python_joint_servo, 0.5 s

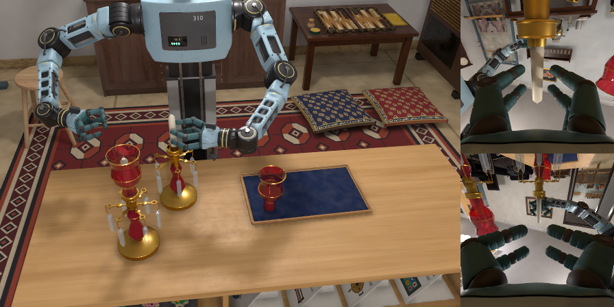R joints -33 69 7 99 -11 63 -26, 409 -290 257, 40 92 -1, -92 40 0, 24, tips 19 -20 109, 19 20 109, -19 20 109, -19 -20 109. L joints 58 20 -70 57 -26 73 -11, 501 -53 286, -28 -96 -1, 96 -28 1, 37, tips 18 27 131, 19 -26 131, -19 -27 131, -19 26 131. Torso joints 730. Base. Camera 1660 -7 1118, -78 8 -62, 10 100 1
right.servo_j([-0.576, 1.206, 0.125, 1.719, -0.195, 1.099, -0.452])
right.gripper.move(0.024)
right.move_thumb(0.019, -0.020, 0.109)
right.move_index(0.019, 0.020, 0.109)
right.move_middle(-0.019, 0.020, 0.109)
right.move_ring(-0.019, -0.020, 0.109)
left.servo_j([1.020, 0.352, -1.226, 0.995, -0.456, 1.267, -0.191])
left.gripper.move(0.037)
left.move_thumb(0.018, 0.027, 0.131)
left.move_index(0.019, -0.026, 0.131)
left.move_middle(-0.019, -0.027, 0.131)
left.move_ring(-0.019, 0.026, 0.131)
torso.move(0.730)
base.move(0.000, 0.000, 0.000)

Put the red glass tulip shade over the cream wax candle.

right.servo_j([-0.579, 1.205, 0.128, 1.720, -0.195, 1.099, -0.453])
right.gripper.move(0.023)
right.move_thumb(0.019, -0.019, 0.109)
right.move_ring(-0.019, -0.019, 0.109)
left.servo_j([1.033, 0.799, -1.259, 1.490, -0.522, 1.044, 0.091])
left.gripper.move(0.104)
left.move_thumb(0.018, 0.059, 0.131)
left.move_index(0.019, -0.060, 0.131)
left.move_middle(-0.019, -0.060, 0.131)
left.move_ring(-0.019, 0.060, 0.131)
